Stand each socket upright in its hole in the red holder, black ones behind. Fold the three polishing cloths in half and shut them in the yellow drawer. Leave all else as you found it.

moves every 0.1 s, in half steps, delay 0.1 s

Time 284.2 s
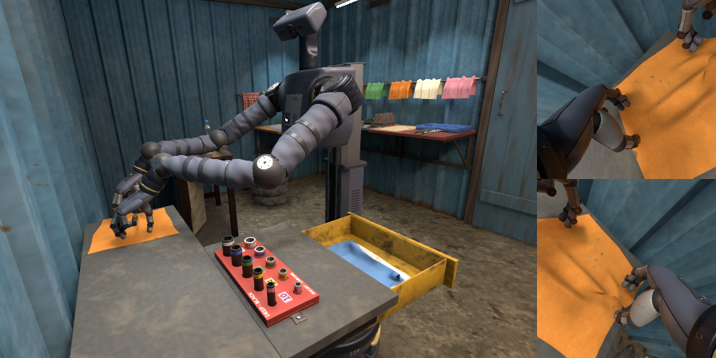C517 R372595488499600499424499435045t515517624i524577625m506577625r490541566l479539559e442548566 L396594445498600499594502533056t515489624i524418626m506417626r490460566l479461560e497550431

R503510501
R502508499
R500508500
R500508500
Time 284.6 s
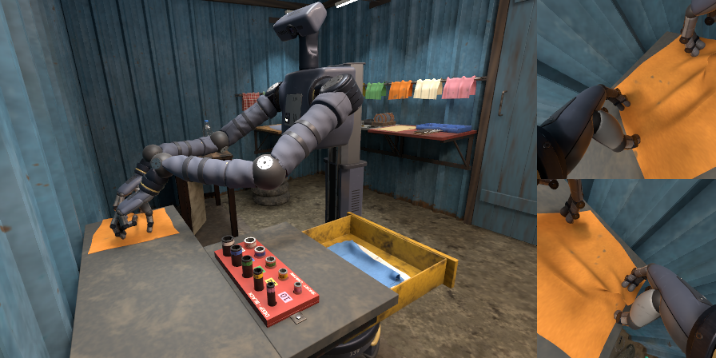C517 R373597489498600500424499435045t515517624i524577625m506577625r490541566l479539559e443550566 L396594445498600499594502533056t515489624i524418626m506417626r490460566l479461560e497550431

hold
hold
hold
R497506499t501505500i500495500m500495500
R497506497
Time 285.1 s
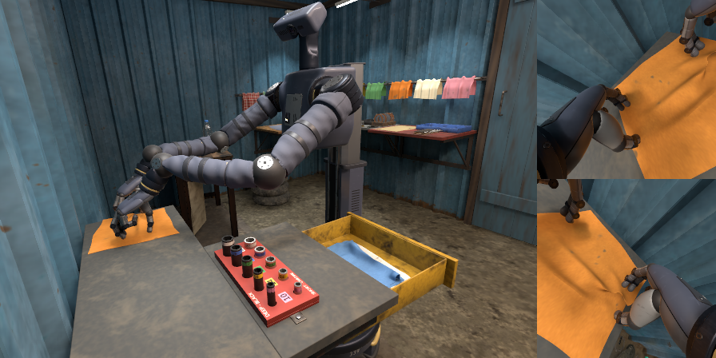C517 R373598489498600500424499435045t514516624i524577625m506577625r490541566l479539559e443550566 L396594445498600499594502533056t515489624i524418626m506417626r490460566l479461560e497550431

R494506496m500495500
R494506496t500501500i500496500m500495500
R492506494498500501500i500496500m500495500
R492506494i500496500m500495500
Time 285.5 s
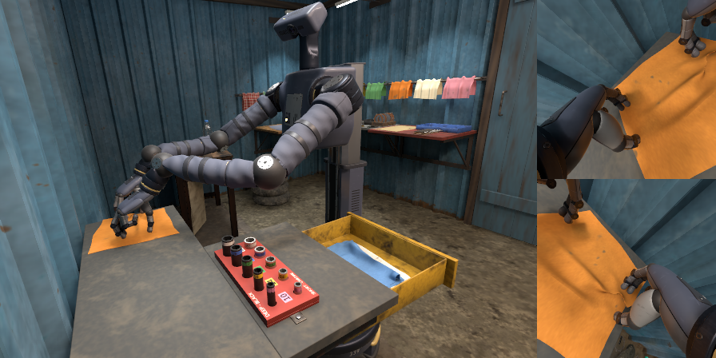C517 R372597488499600500424499435042t514514624i524571625m506570625r490541566l479539559e443549565 L396594445498600499594502533056t515489624i524418626m506417626r490460566l479461560e497550431

R492506496t501502500i500496500m500495500
R494506496i500496500m500495500
R494506494t501503500i500496500m500495500
R494506494i500496500m500495500
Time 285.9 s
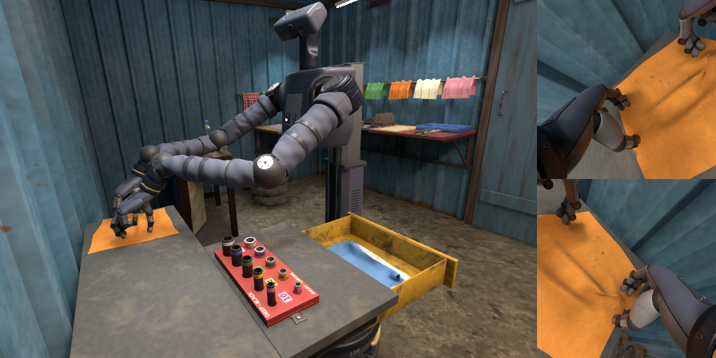C517 R371598487499600500424499435041t515509625i524566625m506565625r490541566l479539559e443548563 L396594445498600499594502533056t515489624i524418626m506417626r490460566l479461560e497550431

R494506494t500504500i500496500m500495500
R494506494t501504500i500496500m500495500
R494506494i500496500m500495500
R492506496i500496500m500495500
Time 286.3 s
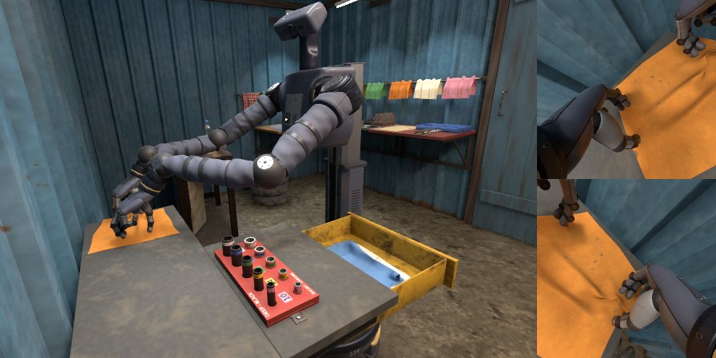C517 R370598486499600500424499435038t514507624i524561625m506558625r490541566l479539559e442547561 L396594445498600499594502533056t515489624i524418626m506417626r490460566l479461560e497550431

R494506496t501505500i500496500m500495500
R494506496i500496500m500495500
R494506494i500495500m500495500
R494506496i500496500m500495500
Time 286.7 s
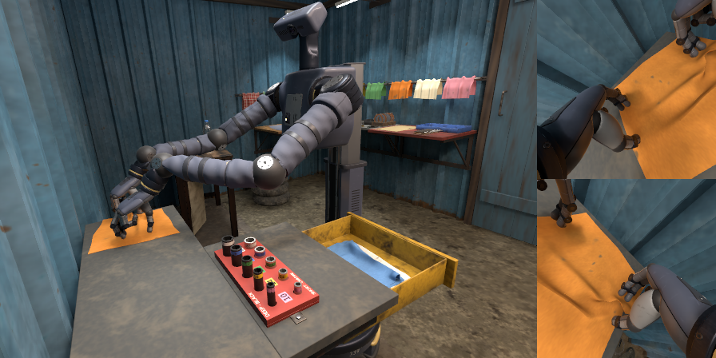C517 R368598485499600500424499435032t515507624i524556625m506552625r490541566l479539559e442546559 L396594445498600499594502533056t515489624i524418626m506417626r490460566l479461560e497550431

R497506497i500496500m500495500
Rt500504500i500496500
Ri500496500
Ri499495499
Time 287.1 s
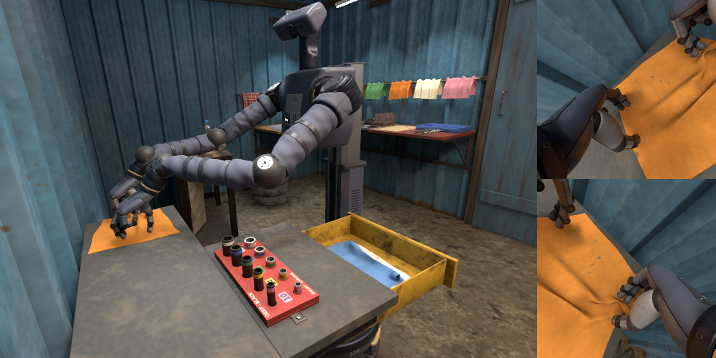C517 R368597484498600499424498435026t515508624i524551625m506548626r490541566l479539559e442546558 L396594445498600499594502533056t515489624i524418626m506417626r490460566l479461560e497550431

Rt500513500i499498499m500497499r500500499
Rt501521498i498495498m499493496r500500497l500500498
Rt502529496i497493497m499490495
Rt502529495i497491497m499490495r500500497l501500497
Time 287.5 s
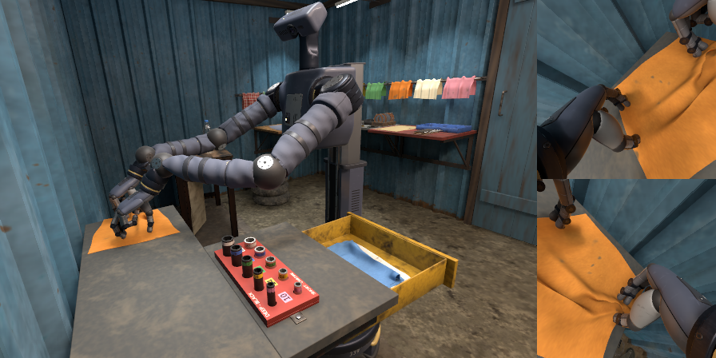C517 R368598485498600499424499435013t515516624i523546624m506544624r490541565l479539558e442546558 L396594445498600499594502533056t515489624i524418626m506417626r490460566l479461560e497550431

Rt502521495i498493497m500495497r500500497
Ri499494497l501501498
Rt501517495r500500497l500500498
Rt501519495l500500498
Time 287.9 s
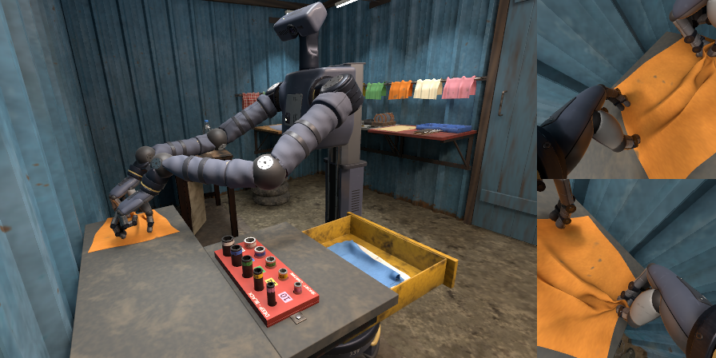C517 R368598484499600499424498435000t515527623i522542622m505541622r491540562l480540556e442546558 L396594445498600499594502533056t515489624i524418626m506417626r490460566l479461560e497550431

Rr499500497l500500498
R498504501l500501498
Rr500501497l500501498
Rt501518495r500501498
R498504501l500501499
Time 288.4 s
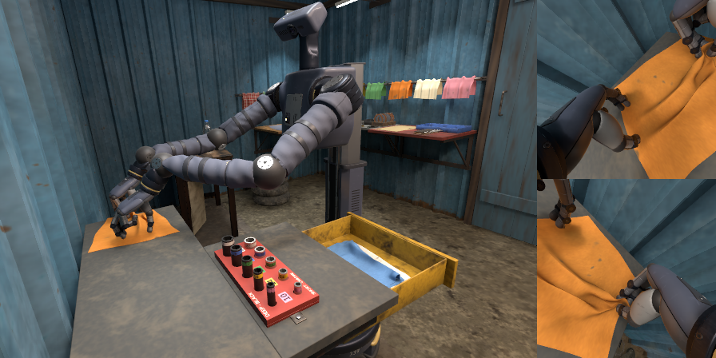C517 R368598485499600499424499435000t516528623i524543623m505542623r490541558l479540552e442546558 L396594445498600499594502533056t515489624i524418626m506417626r490460566l479461560e497550431

R501502502r500501499l500501499
R501502504
R501500504r500501499
R503500503r499501499
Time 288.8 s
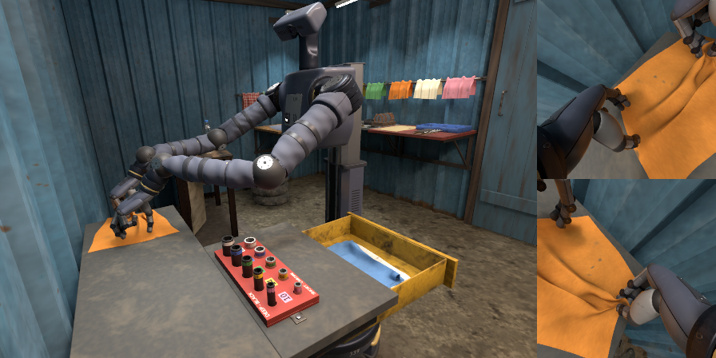C517 R368598485498600499424498435000t516529623i524544623m505542623r490542557l478541551e442546559 L396594445498600499594502533056t515489624i524418626m506417626r490460566l479461560e497550431

R503498503
hold
hold
hold
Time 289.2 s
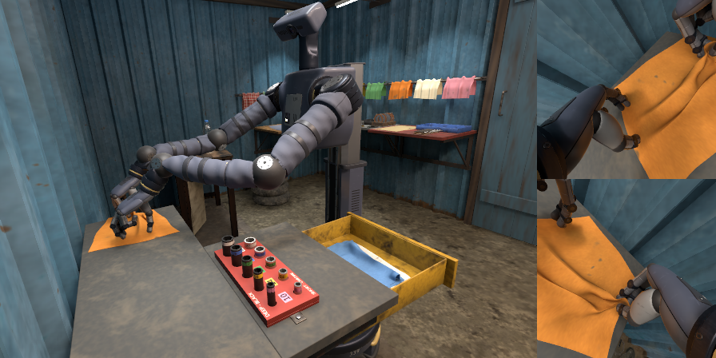C517 R369597485498600499424498435000t516529623i524544623m505542623r490542556l478541551e442547560 L396594445498600499594502533056t515489624i524418626m506417626r490460566l479461560e497550431

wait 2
R500496500
R500494500
R500490500
R500488500
R500484500
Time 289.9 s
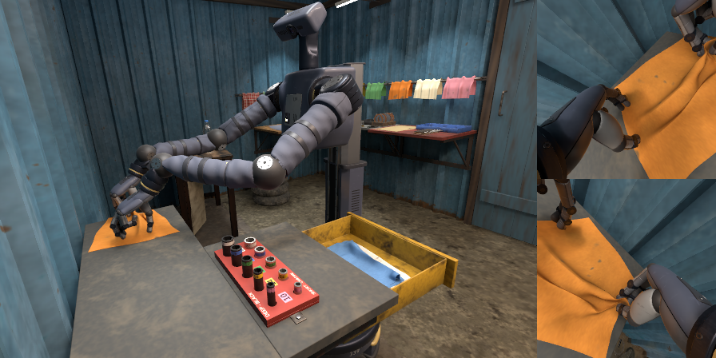C517 R369596485498600499424498435000t516529623i524544623m505542623r490542556l478541551e442546560 L396594445498600499594502533056t515489624i524418626m506417626r490460566l479461560e497550431

R500484500
R500484500
R501484502
R500484500
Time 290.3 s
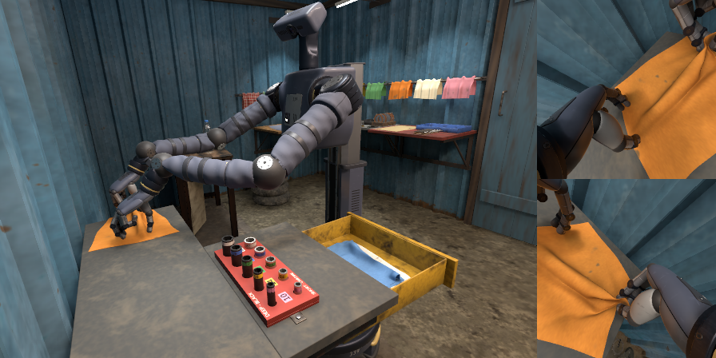C517 R369593485498600499424498435000t516529623i524544623m505542623r490542556l478541551e441546561 L396594445498600499594502533056t515489624i524418626m506417626r490460566l479461560e497550431

R500486500
hold
hold
hold
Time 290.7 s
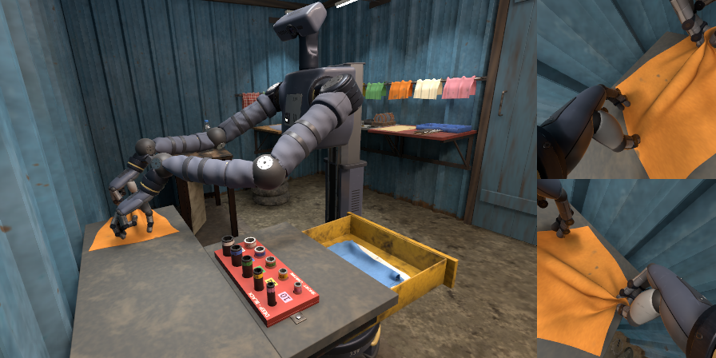C517 R369591485498600499424498435000t516529623i524544623m505542623r490542556l478541551e441545561 L396594445498600499594502533056t515489624i524418626m506417626r490460566l479461560e497550431

hold
L494502500t500506500i500494500m500494499
L487504500
L484506501501500497500
L483506499
L485506499
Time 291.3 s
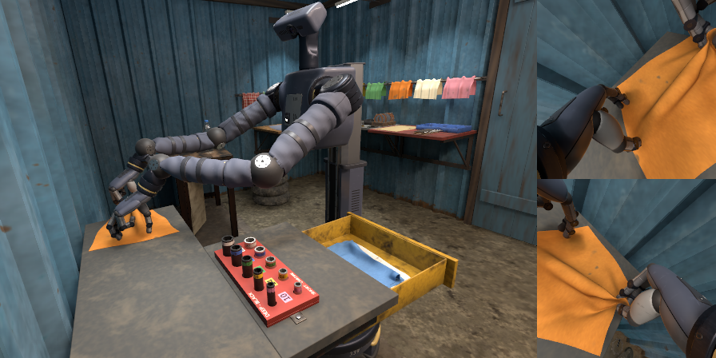C517 R369591485498600499424498435000t516529623i524544623m505542623r490542556l478541551e441545561 L393595445499600500594501533067t515494624i524412626m506412625r490460566l479461560e495549433

L489508499
L494508500
L498508501
L500508500
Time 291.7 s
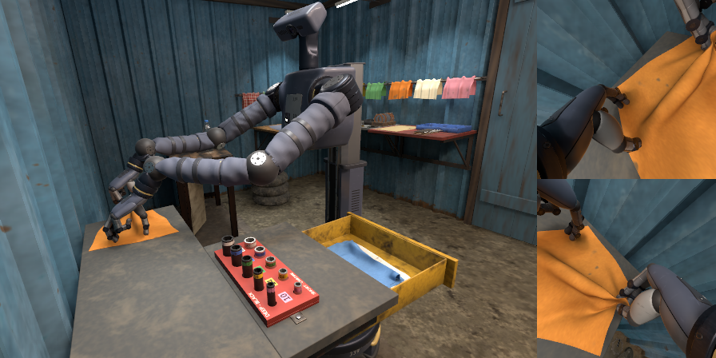C517 R369591485498600499424498435000t516529623i524544623m505542623r490542556l478541551e441545561 L391597445500600500594500533068t515495624i524412626m506412625r490460566l479461560e493548436

L500508500
Lm501500501
hold
hold
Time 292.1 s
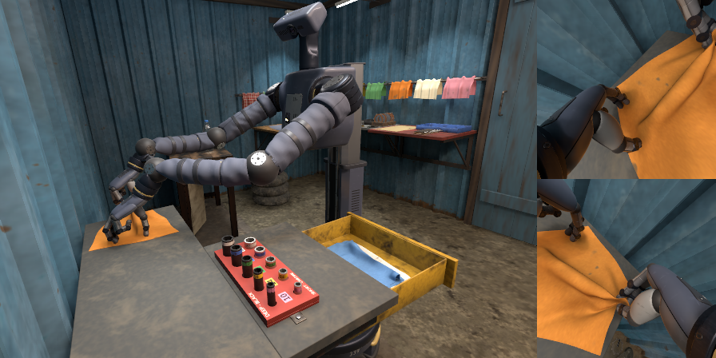C517 R369591485498600499424498435000t516529623i524544623m505542623r490542556l478541551e441545561 L391598445499600500594501533068t515495624i524412626m506412625r490460566l479461560e493548436

L504506501t500490500i500508500m500508500
L507506502t500487500i500511500m500512500
L507508502t500487500i500511500
L509508501t500488500i500512500m500512500
L509508501t500489500i500505500m500511500
